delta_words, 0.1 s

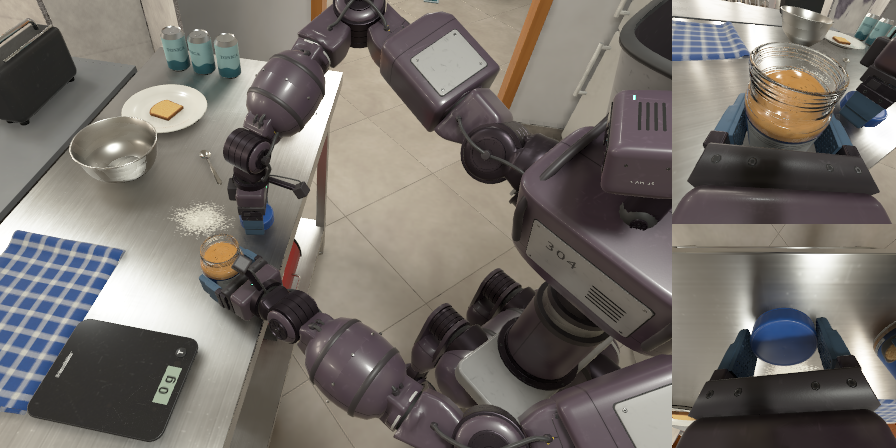R -135 714 638, 1 100 0, 1 0 -100, 72. L -173 695 481, -78 13 62, 62 0 78, 76. Camera 741, 4 76 65, 100 -5 0

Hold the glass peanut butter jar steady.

R right 1 down 13 tipaway 0 close 10 L up 2 tipaway 0 close 10
